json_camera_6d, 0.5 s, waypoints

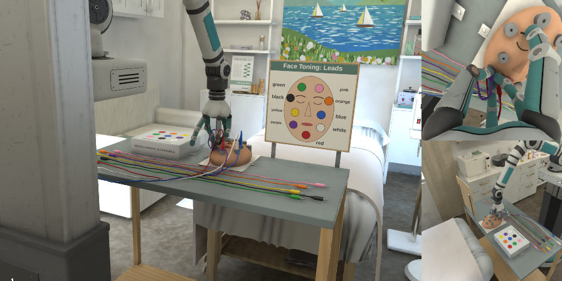R 19 -2 1356, -2 97 26, 71 20 -68, 5, tips 0 -9 145, 89 -29 145, 6 8 145, -7 10 145, -89 -29 146. Base. Camera 430, 3 -97 -25
{"arm": {"position": [0.019, -0.002, 1.356], "rotation": [0.705, -0.168, 0.689, 0.709, 0.197, -0.677], "gripper": 0.005, "thumb": [0.000, -0.009, 0.145], "index": [0.089, -0.029, 0.145], "middle": [0.006, 0.008, 0.145], "ring": [-0.007, 0.010, 0.145], "little": [-0.089, -0.029, 0.146]}, "base": [0.000, 0.000, 0.000]}

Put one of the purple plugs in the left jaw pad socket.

{"arm": {"position": [0.018, -0.001, 1.356], "rotation": [0.705, -0.164, 0.690, 0.709, 0.197, -0.678], "gripper": 0.010, "thumb": [0.000, -0.013, 0.145], "index": [0.089, -0.029, 0.146], "middle": [0.008, 0.011, 0.144], "ring": [-0.008, 0.013, 0.145], "little": [-0.089, -0.029, 0.145]}, "base": [0.000, 0.000, 0.000]}
